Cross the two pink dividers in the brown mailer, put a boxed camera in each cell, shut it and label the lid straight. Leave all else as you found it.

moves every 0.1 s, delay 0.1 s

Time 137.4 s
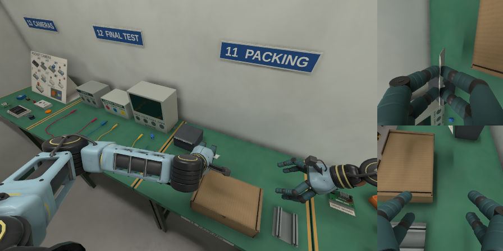C542 R580623317442574534540490591079t518452631i519547631m481548632r481452631e621583222 L521615333533562571474579444000t518506630i519493630m481492630r481505630e432577316

L537502444503499498500e574485510
L534503446503499498500e573489502
L523507455502499499500e559489498
L510510467e541488497
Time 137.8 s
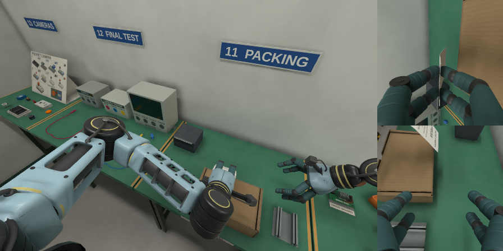C542 R580623317442574534540490591079t518452631i519547631m481548632r481452631e620583222 L532616315533558574476582447000t518506630i519493630m481492630r481505630e455572318

L501509481
hold
hold
hold
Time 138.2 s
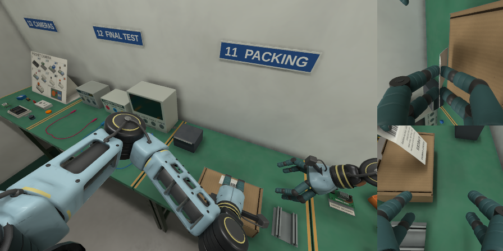C542 R580623317442574534540490591079t518452631i519547631m481548632r481452631e620583222 L534619309533557575477582448000t518506630i519493630m481492630r481505630e460571318

hold
L499506499e503496500
L498513498e507492500
L497520497e511491499
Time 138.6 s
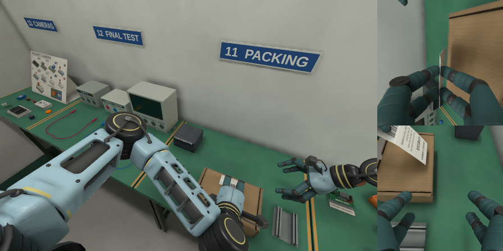C542 R580623317442574534540490591079t518452631i519547631m481548632r481452631e620583222 L534620309533558575477582447000t518506630i519493630m481492630r481505630e461570317

R497500500 L496522496e512490499
R491500503 L495521494e514490498
R482501507 L494518492499500500500e515489497
R466502515 L494516491498500501500e513492497
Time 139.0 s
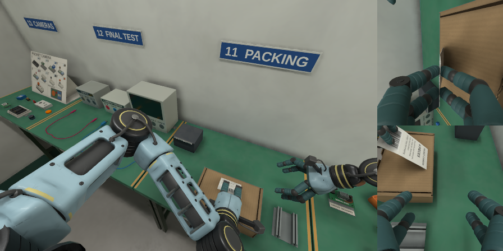C542 R578624318442574534540490591079t518452631i519547631m481548632r481452631e620584223 L533627308533557575477582448000t518506630i519493630m481492630r481505630e466567317

R451503523 L495515492497500501500e510493498
R438505529 L495515493496500502500e507497498
R432506532 L496515494495500502500e507498497
R431507532 L496514494495500502500
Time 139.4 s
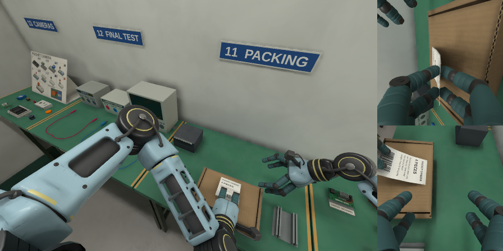C542 R563625325442574534540490591079t518452631i519547631m481548632r481452631e614590235 L532632305532560573475580445000t518506630i519493630m481492630r481505630e469565316

R436508529 L497512495496500502500
R452513521 L498508496
R470518512e480514516
R485520505 L499501498499500500500
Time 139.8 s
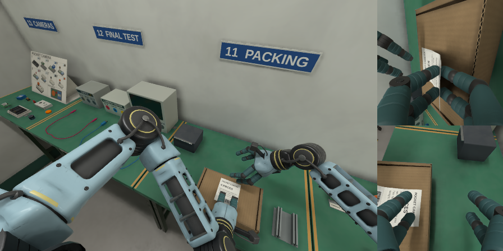C542 R545629334442574534540490591079t518452631i519547631m481548632r481452631e606595246 L531636303531564571474577442000t518506630i519493630m481492630r481505630e470566315

R494519501501500500500 L499500499
R498512500
hold
Lt501499500
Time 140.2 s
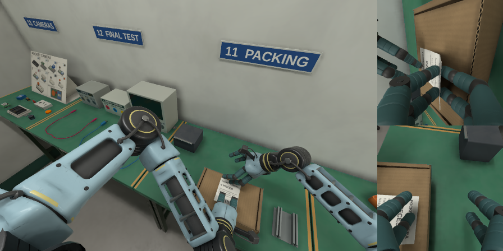C542 R542634335442574534540490591079t518452631i519547631m481548632r481452631e604597246 L531636304531564570474577441000t518506630i519493630m481492630r481505630e469566316

R499502499
hold
Rr500499500
hold
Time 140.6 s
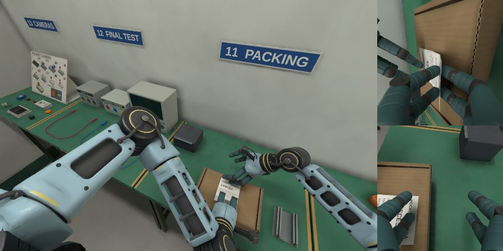C542 R542634336442574534540490591079t518452631i519547631m481548632r481452631e604597246 L531636304531564570474577441000t519506630i519493630m481493630r481506630e470566316

R499502498
R497501495
R495501490
R493501486r500498500
